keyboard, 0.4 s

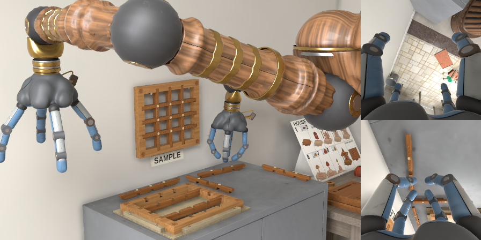R 164 515 1848, -9 99 9, -19 7 -98, 37, tips 0 -28 179, 29 0 179, 0 28 178, -29 0 179. L -304 295 1132, -4 100 6, 90 1 44, 195, tips 0 110 179, 110 0 179, 0 -110 179, -110 0 179. Base. Camera 600, 0 20 98, 100 2 0

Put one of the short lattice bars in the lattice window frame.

R> a8 f12 w40 k4 e2 l3 x1
